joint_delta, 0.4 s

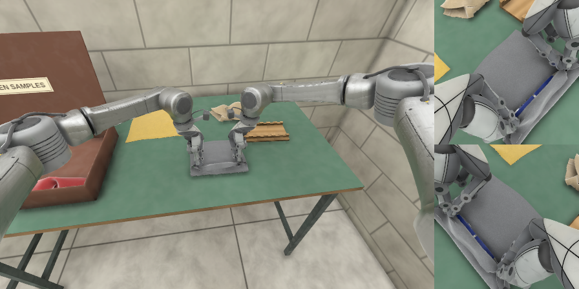R joints 82 50 -94 78 -74 63 -154, 595 -143 852, -60 0 -80, 77 27 -57, 0, tips 17 44 135, 21 53 135, 7 51 135, -11 46 60. L joints 74 32 -70 70 -93 78 -142, 596 4 852, -60 0 -80, -77 28 57, 0, tips 18 -45 134, 27 -49 134, 7 -53 136, -11 -47 60. Torso joints 668. Base. Camera 136 -10 1373, 72 -9 -69, -12 -99 0

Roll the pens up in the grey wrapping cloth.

R490481504456515512470500t504531485i500486493m498486491r500500500 L500482500451509504468501t504470486i493510494m497515491r500500500 B500500500
